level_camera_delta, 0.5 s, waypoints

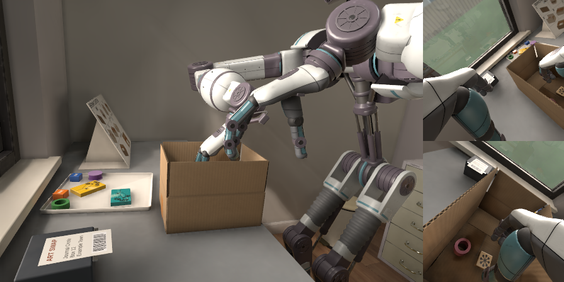R 46 299 716, 16 99 5, -95 17 -26, 65, tips 21 14 154, 30 100 155, 5 100 155. L 121 132 490, -1 100 1, 100 1 6, 119, tips 21 14 152, 30 -130 154, 6 -130 155. Base. Camera 1177, 2 25 97, 100 -7 0

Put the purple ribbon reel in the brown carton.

R491385503500500500508t500496500i500504500m500504500 L500500500t500500500i500500500m500500500 B500500500
